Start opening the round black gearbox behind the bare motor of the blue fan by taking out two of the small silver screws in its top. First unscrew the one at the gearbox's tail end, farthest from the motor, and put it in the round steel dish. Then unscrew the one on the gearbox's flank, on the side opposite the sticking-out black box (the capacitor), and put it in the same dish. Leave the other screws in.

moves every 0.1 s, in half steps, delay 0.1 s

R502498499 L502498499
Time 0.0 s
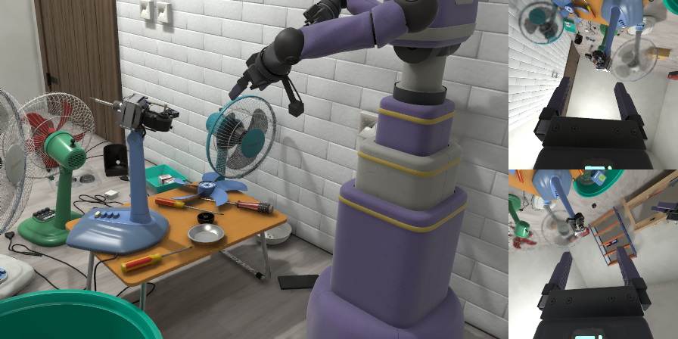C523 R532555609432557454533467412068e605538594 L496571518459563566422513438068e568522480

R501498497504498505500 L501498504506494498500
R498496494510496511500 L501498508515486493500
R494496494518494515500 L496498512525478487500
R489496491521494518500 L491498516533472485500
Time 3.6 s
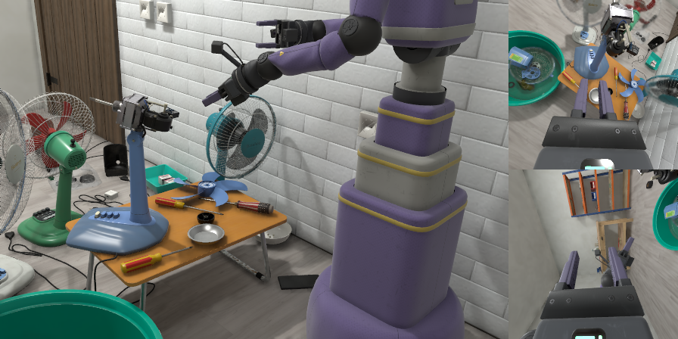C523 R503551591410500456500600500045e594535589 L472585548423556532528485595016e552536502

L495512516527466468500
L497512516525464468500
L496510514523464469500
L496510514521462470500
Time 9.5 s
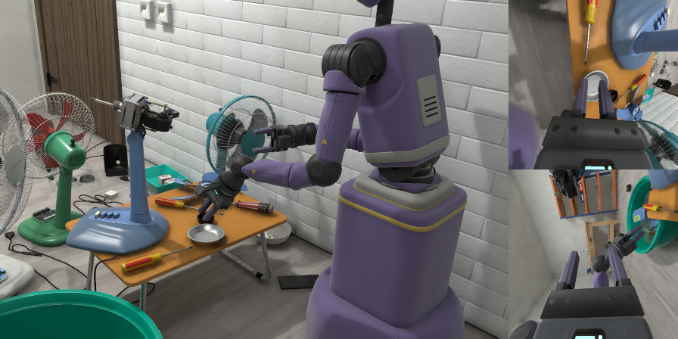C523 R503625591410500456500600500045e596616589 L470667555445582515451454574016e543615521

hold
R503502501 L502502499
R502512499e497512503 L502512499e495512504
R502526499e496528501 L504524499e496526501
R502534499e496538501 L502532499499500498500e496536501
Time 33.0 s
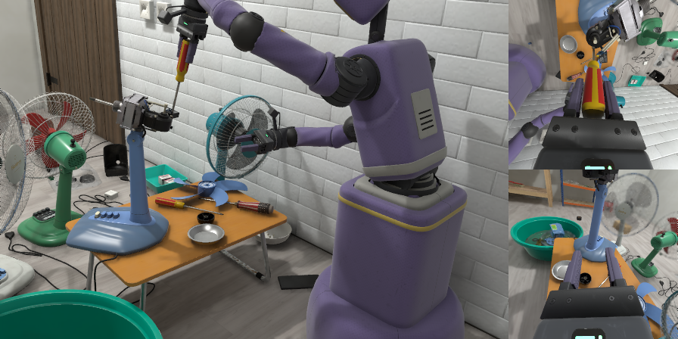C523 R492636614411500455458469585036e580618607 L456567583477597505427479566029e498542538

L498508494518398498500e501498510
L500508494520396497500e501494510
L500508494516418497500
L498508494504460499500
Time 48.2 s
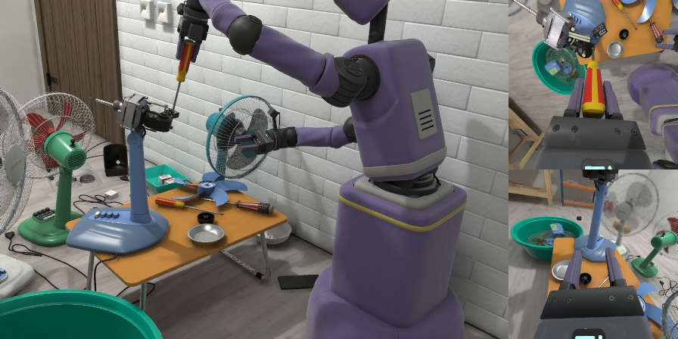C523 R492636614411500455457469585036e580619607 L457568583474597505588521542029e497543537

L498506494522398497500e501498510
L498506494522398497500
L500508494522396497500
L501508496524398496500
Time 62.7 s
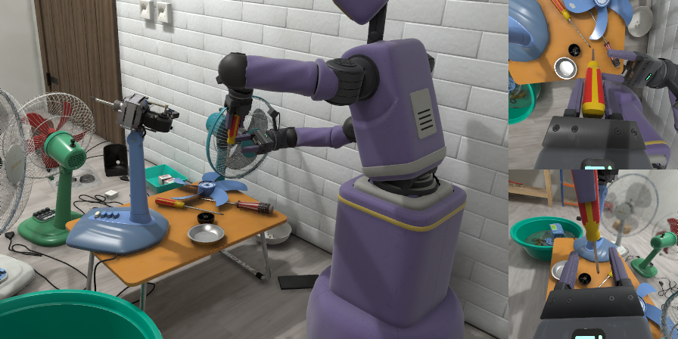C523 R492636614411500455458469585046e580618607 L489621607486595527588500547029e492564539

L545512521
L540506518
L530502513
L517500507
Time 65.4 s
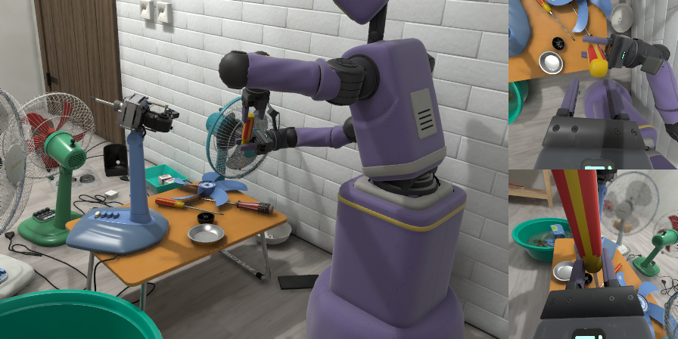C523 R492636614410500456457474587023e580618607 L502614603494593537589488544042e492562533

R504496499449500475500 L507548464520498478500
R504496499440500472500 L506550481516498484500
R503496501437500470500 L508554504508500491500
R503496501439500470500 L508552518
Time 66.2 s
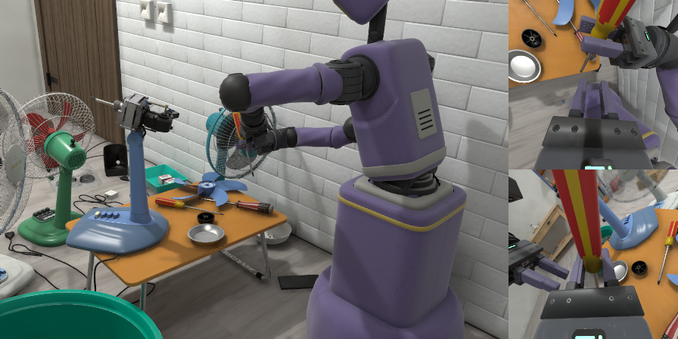C523 R492636614410500456467566567023e581619607 L504636602507587549585469542020e493573526

R504496499439500470500e497496511
R504496499439500470500 L503498501
R504496499437500470500
R504496499445500474500
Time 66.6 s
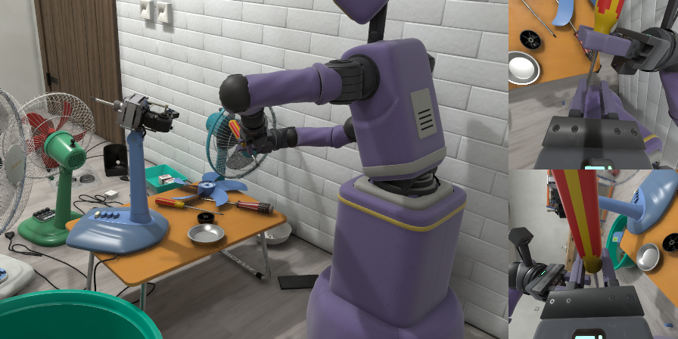C523 R492636614410500456487595527023e581618608 L504637603507587549585469542020e493574528

R504496499459500480500
R504496499475500487500
hold
R502496499498500501500
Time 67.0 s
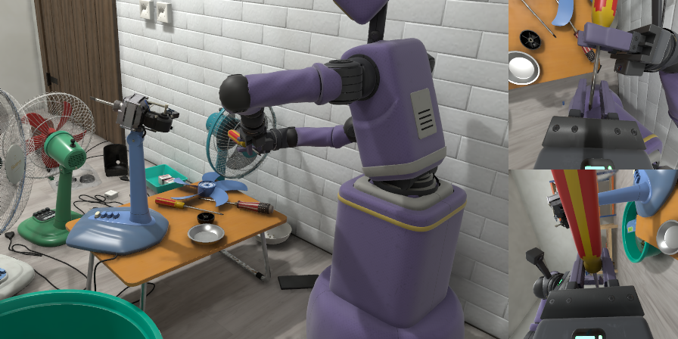C523 R492636614410500456500600500023e581619608 L504637603507587549585469542020e493574528

L504498499500500500480
hold
hold
L502500499
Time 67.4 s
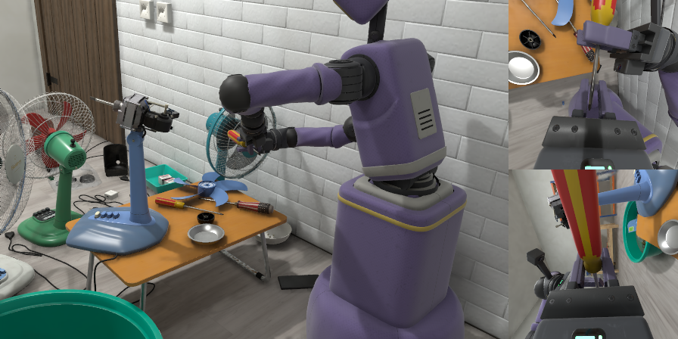C523 R492636614410500456500600500023e581618608 L504637603507587549585469542007e493574528

hold
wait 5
L500498500
hold
hold
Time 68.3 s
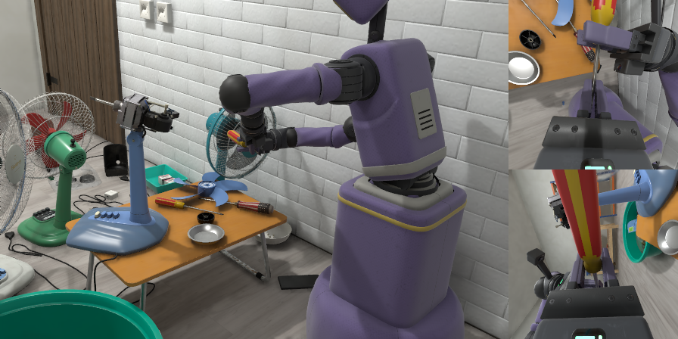C523 R491636614410500456500600500023e581618608 L504637603508587549585469542005e493574528

R506496498500498500523
hold
hold
hold
R504498499
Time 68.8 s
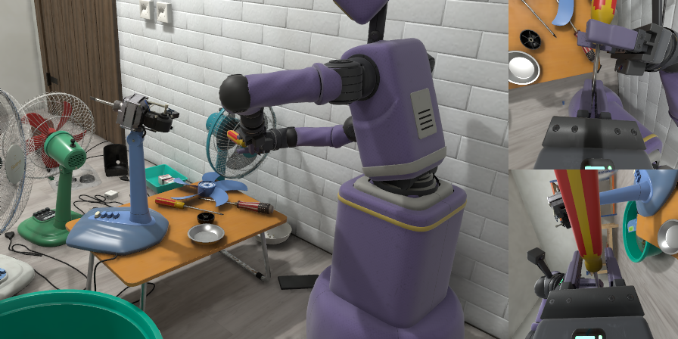C523 R492636614410500456500600500041e581618608 L504637603508587549585469542005e493574528

L503498501501500502500
L499498498
L479496488
L458498476500498500500
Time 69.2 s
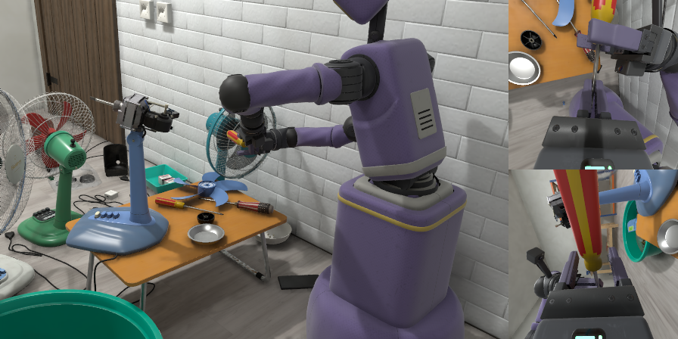C523 R492636614411500455500600500046e581618608 L504638603507587549585469542005e493574528

L449502467500492500500
L451508461503486501500
L466516461503476501500
L481522462503468501500
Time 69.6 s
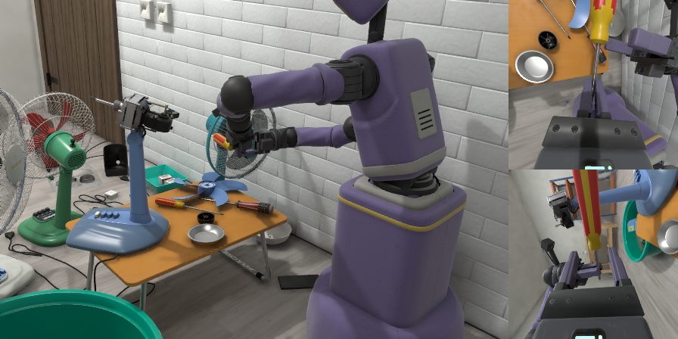C523 R492636614411500455500600500046e581618608 L493639596505586550582468547005e494574521

L488522464504466501500
R506496500 L490522463504466499500
R522496509 L489522461504466499500
R540496518 L489522461504466501500
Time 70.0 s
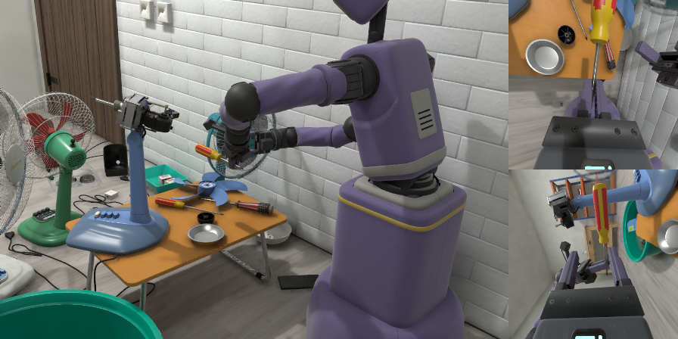C523 R492636614411500455500600500046e581618608 L489644588492585552568467566005e497576514

R542496520 L489522461504466501500
R537498515 L489524461504466499500
R522498509 L487524462502466499500
L484524463503466501500
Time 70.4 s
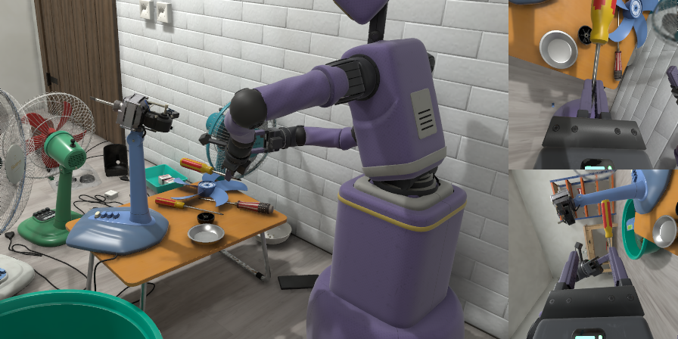C523 R500636618410500455500600500046e588622608 L486650579479584550548464580005e499578509

L480528465504464501500
L475530468504464499500
L470530474504466499500
L466530475504466501500
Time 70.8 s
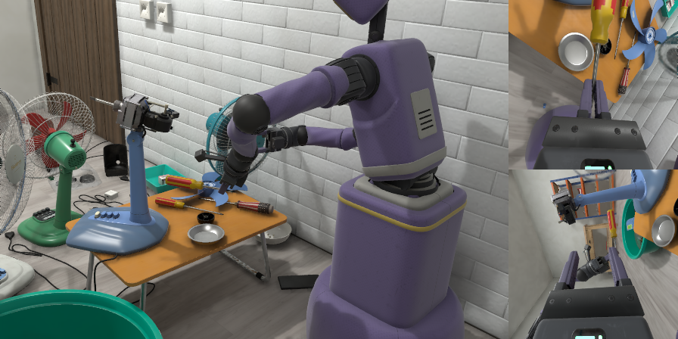C523 R501636618411500455500600500046e589622609 L481656572466583545524462589005e501580508

L465530476503466501500
L464530474503466501500e494518521
L466530473504466501500
L466530475504466501500
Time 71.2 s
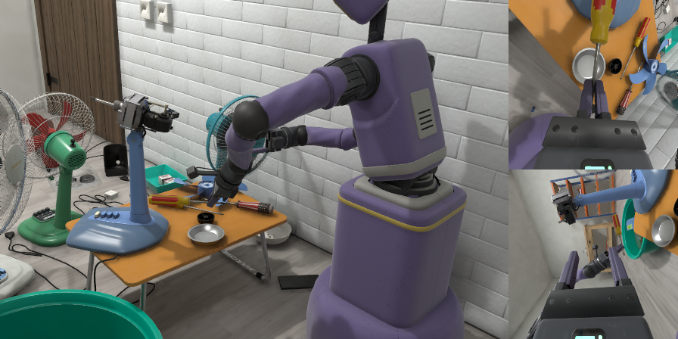C523 R501636618411500455500600500046e588622609 L472664566456582536499459591005e500584510

L466532473503466501500
L466532473503464501500
L466530475504466501500
L468530475504466499500
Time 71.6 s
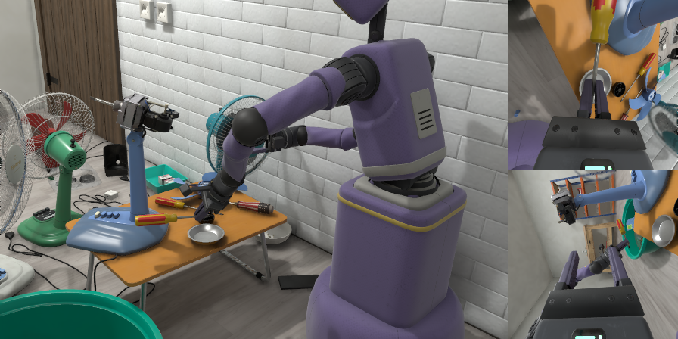C523 R501636618411500455500600500046e589622609 L464672560447581525475457587005e501590514

L468534475502468499500
L470536480503472501500e512544530
L477542489501480502500e519552532
L484550495500490500500e525558542
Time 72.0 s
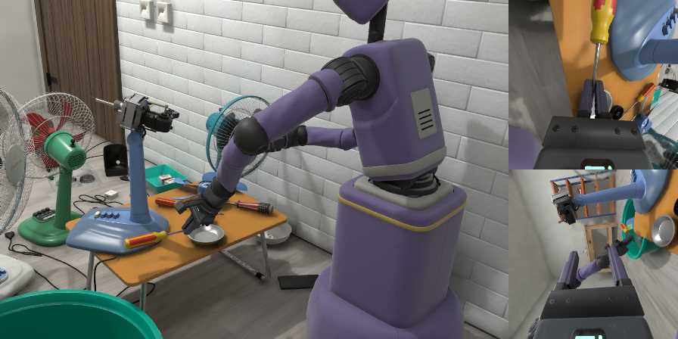C523 R501636618411500455500600500046e589622609 L457680555443581515455455577005e502597519

L487550500500496500500e527556550
L494544502e529550556
L499534503
L501520504
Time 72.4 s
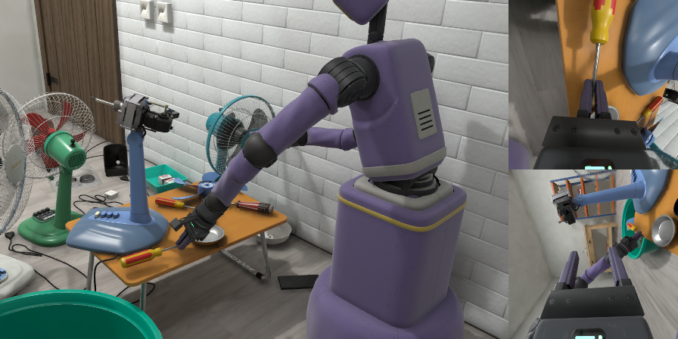C523 R501636618411500455500600500046e589622609 L453692555443581512451455574005e508608529

L501506504
L503498501499500503510
L504494501501500502508
L504494499
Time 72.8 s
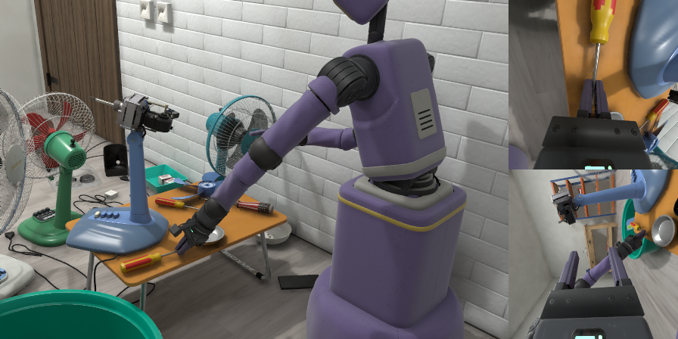C523 R501636618411500455500600500046e589622609 L453696555443581512451455574005e511612535

hold
hold
hold
hold
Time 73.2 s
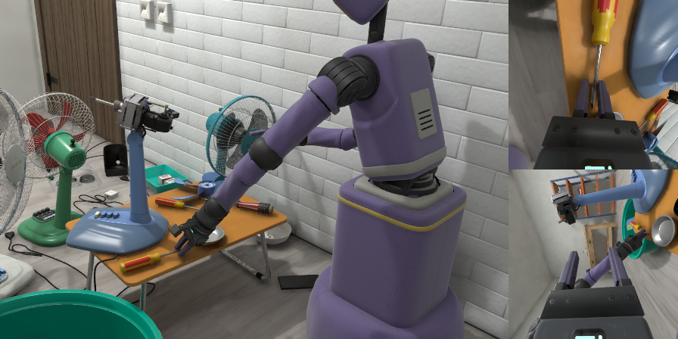C523 R501636618411500455500600500046e589622609 L452696555443581512451454574013e511612535

hold
L506492498
hold
hold
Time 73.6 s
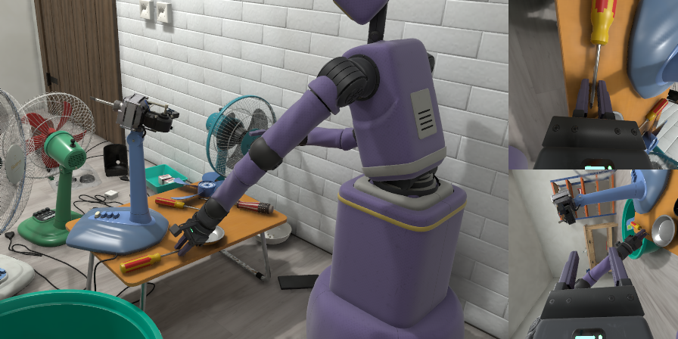C523 R501636618411500455500600500046e589622609 L452695555442581512451454574013e510612534

L506496500
hold
L508492497
L516474497
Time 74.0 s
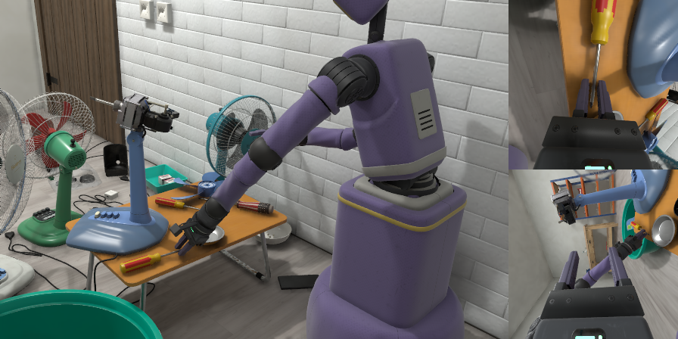C523 R501636618411500455500600500046e589622609 L453695555442581512451454574013e510612534

L521450495
L527426497499496498500
L528410501502492493500
L518400511504486488500
